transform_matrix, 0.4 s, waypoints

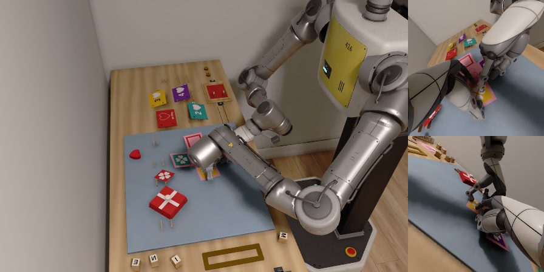R 481 52 4, 20 3 -98, 97 14 21, 0, tips 27 85 102, 31 120 131, 6 44 70, -11 41 63. L 561 77 14, -14 -2 -99, -11 99 0, 30, tips 14 -19 123, 16 -84 125, 7 -47 80, -11 -44 71. Base. Camera 720 895 942, -13 -72 -68, -98 18 0
right matrix: -0.144 0.968 0.204 0.481 0.990 0.141 0.028 0.052 -0.002 0.206 -0.979 0.004; gripper: 0.000; thumb: 0.027 0.085 0.102; index: 0.031 0.120 0.131; middle: 0.006 0.044 0.070; ring: -0.011 0.041 0.063
left matrix: -0.985 -0.109 -0.137 0.561 -0.107 0.994 -0.018 0.077 0.139 -0.003 -0.990 0.014; gripper: 0.030; thumb: 0.014 -0.019 0.123; index: 0.016 -0.084 0.125; middle: 0.007 -0.047 0.080; ring: -0.011 -0.044 0.071
base: 0.000 0.000 0.000

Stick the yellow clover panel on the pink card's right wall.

right matrix: -0.144 0.985 0.092 0.481 0.990 0.143 0.012 0.052 -0.001 0.093 -0.996 0.007; index: 0.031 0.117 0.131; middle: 0.006 0.044 0.069; ring: -0.010 0.041 0.064
left matrix: -0.984 -0.109 -0.139 0.561 -0.108 0.994 -0.017 0.077 0.140 -0.002 -0.990 0.016; gripper: 0.036; thumb: 0.013 -0.015 0.124; index: 0.016 -0.087 0.125
